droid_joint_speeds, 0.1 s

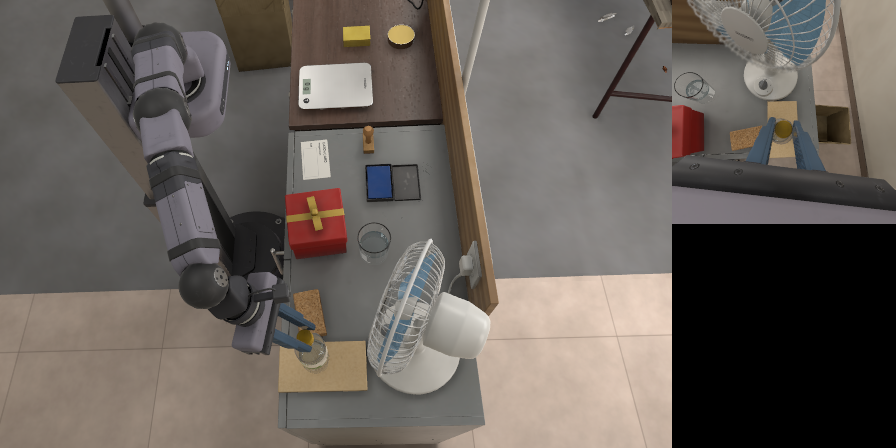R joints 73 62 41 26 66 -72, 356 -577 235, 45 -8 -89, -16 -99 1, 30. Torso joints 912. Camera 465 -804 1162, -5 45 -89, 100 -1 -6

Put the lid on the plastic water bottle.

[0.00, 0.03, -0.02, 0.00, 0.00, 0.00, 1.00, -0.001]
